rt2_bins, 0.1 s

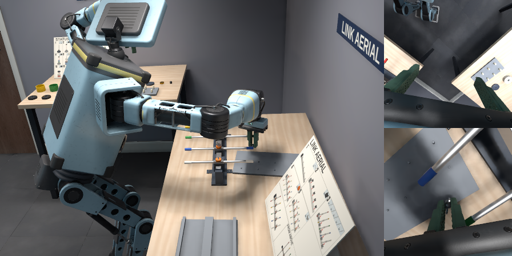R 566 -330 824, 0 0 -100, -51 86 0, 13. L 290 356 1136, 0 0 -100, 0 100 0, 110. Base. Camera -213 -1485 1628, 36 81 -46, 90 -43 -7

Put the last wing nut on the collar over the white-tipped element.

0 115 123 139 128 128 105 254 128 128 128 128 128 128 0 128 128 128
